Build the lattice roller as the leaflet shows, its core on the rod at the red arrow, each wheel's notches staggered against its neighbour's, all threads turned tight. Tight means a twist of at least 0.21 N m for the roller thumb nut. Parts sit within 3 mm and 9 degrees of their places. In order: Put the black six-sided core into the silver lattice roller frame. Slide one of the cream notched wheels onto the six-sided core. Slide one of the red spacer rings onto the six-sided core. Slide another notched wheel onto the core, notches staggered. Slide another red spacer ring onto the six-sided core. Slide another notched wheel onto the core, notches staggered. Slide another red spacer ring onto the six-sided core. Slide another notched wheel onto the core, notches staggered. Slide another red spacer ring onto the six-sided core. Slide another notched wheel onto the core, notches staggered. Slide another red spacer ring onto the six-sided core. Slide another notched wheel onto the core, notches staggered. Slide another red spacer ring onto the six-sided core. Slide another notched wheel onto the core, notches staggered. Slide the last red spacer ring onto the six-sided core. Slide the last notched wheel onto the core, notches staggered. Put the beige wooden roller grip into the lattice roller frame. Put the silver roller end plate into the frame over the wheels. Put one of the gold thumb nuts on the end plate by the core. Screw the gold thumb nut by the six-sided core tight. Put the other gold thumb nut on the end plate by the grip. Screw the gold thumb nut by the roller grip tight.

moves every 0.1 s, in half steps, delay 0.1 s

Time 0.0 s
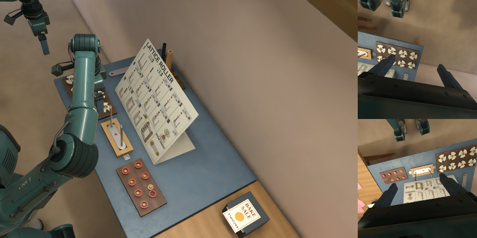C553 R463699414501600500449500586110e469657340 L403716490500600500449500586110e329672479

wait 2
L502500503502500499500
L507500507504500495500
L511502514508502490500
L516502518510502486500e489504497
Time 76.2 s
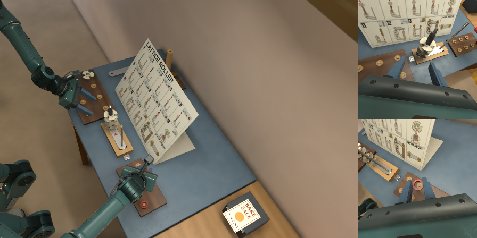C553 R510755385520570568596500473027e452701290 L456751445572570500501500400061e364684494

R456436572501504502500 L452522582e421514535
R456436572501504502500 L454520581e416532536
R452438575500504500500 L455520582e408542534
R450448578500506500500 L455522582e413540523
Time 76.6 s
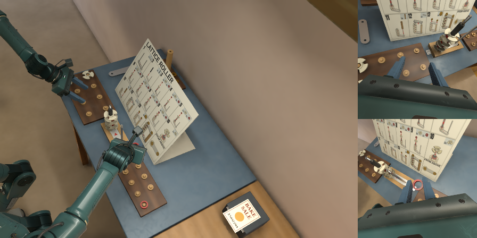C553 R498739403522570568595500469027e455692298 L443756465572570501501500400061e345689503

R449458581500510500500 L455520582501500502500e413534516
R447470585500512500500 L455520582e416536510
R445482586501512502500 L455520582e422536504
R445496586503514501500 L456518577e431526498
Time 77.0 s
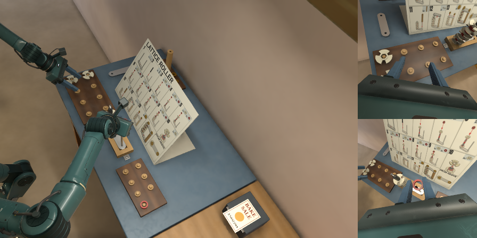C553 R486729420526571566593500463027e456681311 L433760484571570501501501400061e326698506

R447510585502516499500 L460518572
R456524570500514500500 L471514551
R473534543501510502500 L489506524
R487528520501506502500
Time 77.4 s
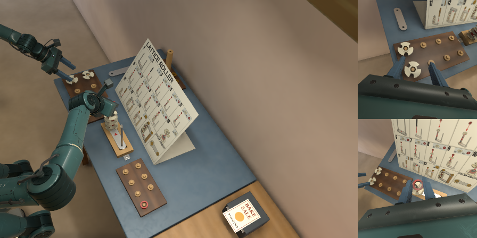C553 R474731438533571563589500454027e457675330 L424764499571570501501501400061e313702505

R494514506
R498502501
hold
hold
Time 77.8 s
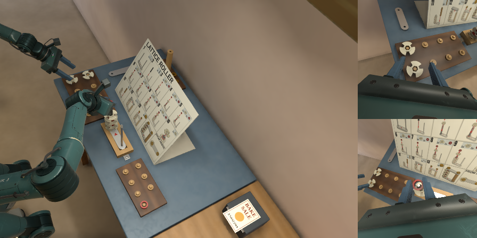C553 R472735441534571562587501451027e457676334 L424764499571570501501501400061e313702505

R502518499 L497514499
R502534499502500499500 L496530500
R500536500 L497536499
R500528500 L497534499
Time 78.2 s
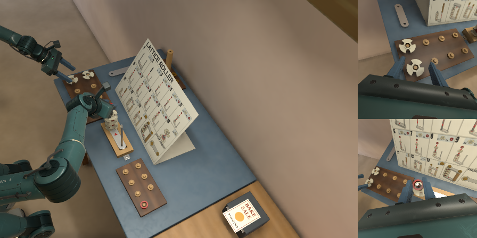C553 R473739441534570562587500451027e458678334 L423767499571570501501501400061e314703505

R500530500e503508508 L497530499
R500536500 L500522500
R500536500 L500512500
R502532499
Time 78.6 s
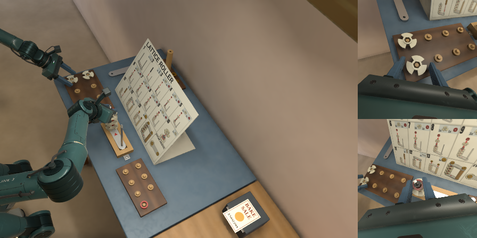C553 R473747441534570563587501451027e459681336 L423774499571570501501501400061e315705506

R502516499 L500500500
hold
hold
R500500500
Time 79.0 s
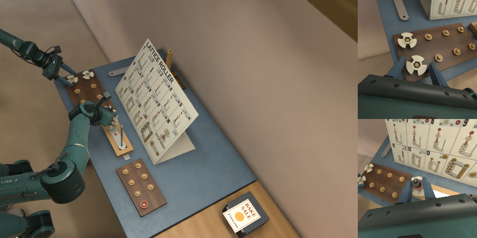C553 R473750441534570563587501451027e460684336 L423774499571570501501501400061e315705506

hold
R500500500500500500513 L500500500500500500460
L500500500500500500460
L500500500500500500460
L500500500500500500460
L500500500500500500490
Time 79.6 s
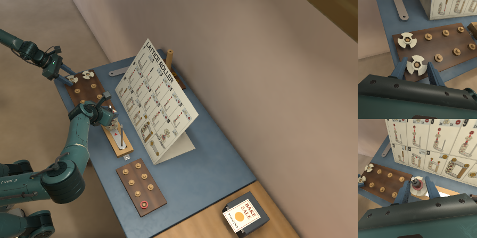C553 R473750441534570563587501451040e460684336 L423774499571570501501501400051e315705506

L500500500500500500490
R493498488 L500488500500500500490
R481492469 L502464499
R472486451 L514448484
R469484439e494486445 L535448457
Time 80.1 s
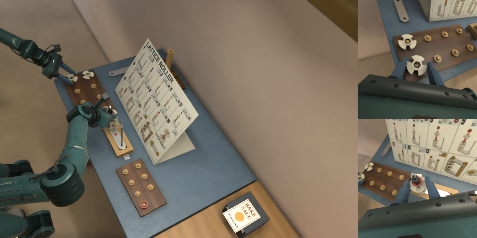C553 R471749437534570563587501451040e460684333 L423771499571570501501501400050e314704506

R485490431e490488435 L552452439
R513498423e489500422 L560456430
R535504417e484506411 L564456425
R550506417e482522410 L564456425
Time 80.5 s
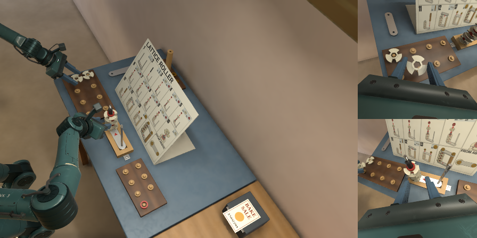C553 R468747425535570563587500451040e458682318 L432761489571570501501501400050e325700506

R555510418e481540408 L562456426
R557512417e477548413 L562456426
R556512416e471542424 L564456425
R555514418e468542430 L562458426
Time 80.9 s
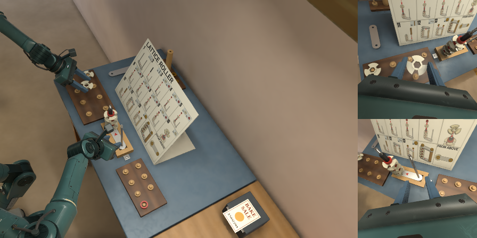C553 R479748406534570563587501451040e454690297 L446751473571570501501501400050e344695504

R557518417497500499500 L562456426e583466460
R555522418 L562456426
R555524418 L562456426
R555528418 L562458426
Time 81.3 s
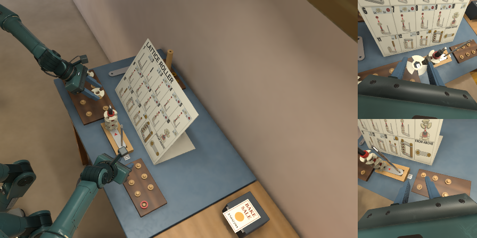C553 R493752386535570562587500451040e447697284 L462740454571570501501500400050e363688496

R555532421 L552472437e559482451
R553534422 L538496455
R547534431 L523508476
R538528443 L508506490
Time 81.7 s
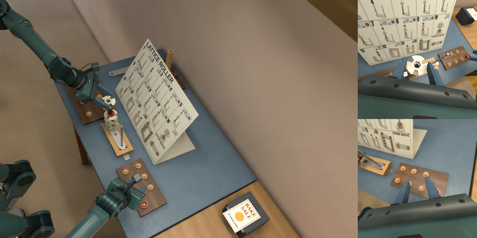C553 R506759368535570562587500451040e442703277 L474735440571570501501500400050e376685486

R526518463
R511506484
hold
R500500500
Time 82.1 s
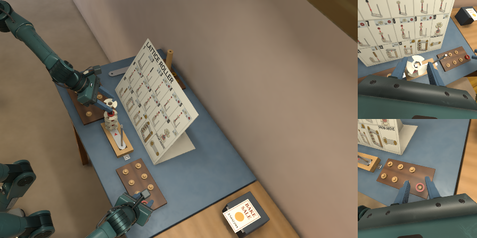C553 R512763360535570562587500451040e441705275 L475735439571570501501500400050e377686485

hold
R500508500 L501508502500496500500
R500522500 L499518503500490500500
R500534500 L499526503500488500500
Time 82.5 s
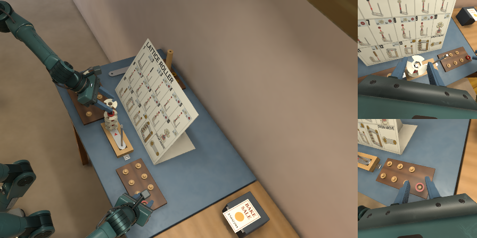C553 R512764360535570562587500451040e441705276 L475737439571570502503500400050e378686485

R500536500 L500528500500492500500
R498532501 L500526500500496500500
R498524501 L500522500
R500516500 L500522500500504500500
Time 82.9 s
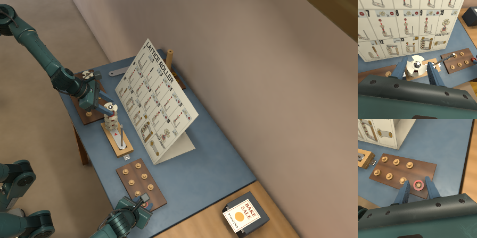C553 R512772360535570562587500451040e442706277 L475742439571570506509500400050e380689484

L500522500500512500500
R500502500 L498522501500512500500
L500522500499508498500e496506505
L500518500500504500500e502504499
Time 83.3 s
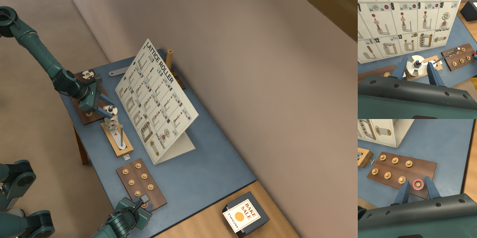C553 R512773360535570562587500451040e443706278 L475747439571570502502500400050e379692485

hold
hold
hold
R500500500500500500460 L500500500500500500511
hold
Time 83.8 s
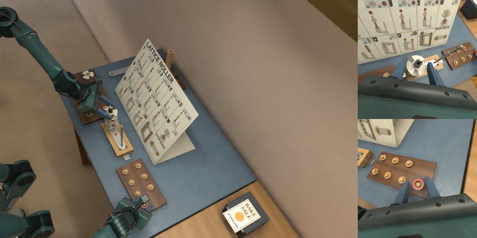C553 R512773360535570562587500451040e443706277 L475749439571570500501500400050e379692485

hold
hold
R500496500 L497500499
R500478500 L476494499
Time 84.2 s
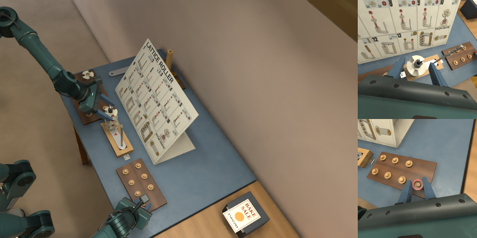C553 R512773360535570562587500451027e443707277 L475749439571570500501500400061e379692485

R498458504 L453488501
R484448524 L437484504
R470446547 L432488512500504500500
R460448560 L443500538500512500500e435492543
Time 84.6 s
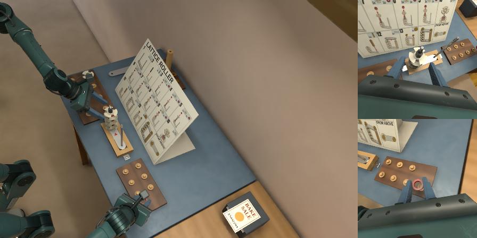C553 R511767361535570562587500451027e441705276 L468747439571570500501500400061e374691489

R453450569 L457514567498522501500
R451450573 L467522584498528501500
R452450570 L474526587501528502500
R453452569 L477524585501528502500
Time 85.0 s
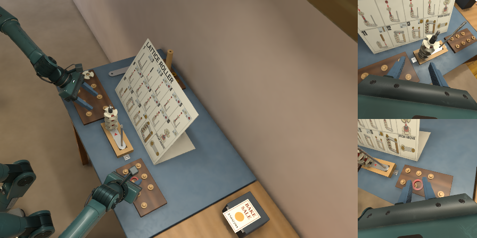C553 R500754376535570562587499451027e443701279 L455749452571570490486500401061e357691499

R456456565 L478522582500528500500
R459458563 L480520578499526498500
R459458563e523468540 L479522577500526500500e455554519
R460460568e525464548 L477522580503528501500
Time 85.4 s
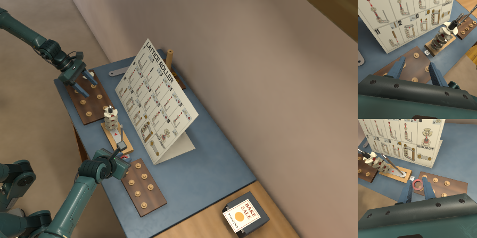C553 R490744391535570562587500451027e448697286 L450754471567570476466500406061e343696504

R462462575e528464560 L476526586502528499500
R463466584e530464571 L475526589500530500500
R466472589e529466581 L474526591500532500500
R471478593e526468590 L476524586502530499500
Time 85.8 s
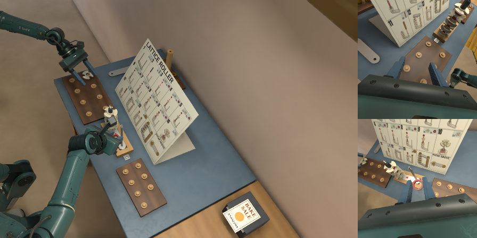C553 R481736407535570562587500451027e454689299 L444760490560571463448500415061e337707506

R477484595503500501500e519474592 L478524578502526499500
R481490594 L483516560500520500500
R483494590 L495508529500510500500
R487504577 L500502507
